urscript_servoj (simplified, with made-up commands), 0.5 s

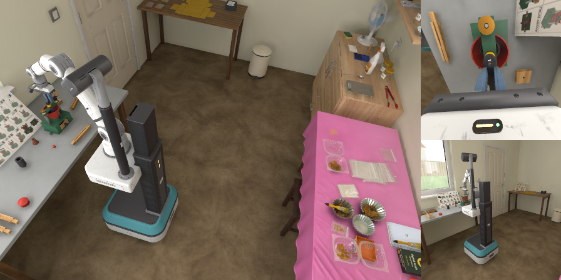R joints 17 32 93 0 55 74, 606 -164 210, 0 0 -100, 100 -1 0, 13. Torso joints 486. Base. Camera -667 831 1441, 12 -63 -77, -96 -27 7
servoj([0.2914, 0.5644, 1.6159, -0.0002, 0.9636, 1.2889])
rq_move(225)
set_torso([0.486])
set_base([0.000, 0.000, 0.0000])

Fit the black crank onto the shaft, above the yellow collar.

servoj([0.2914, 0.5646, 1.6181, -0.0003, 0.9604, 1.2890])
rq_move(177)
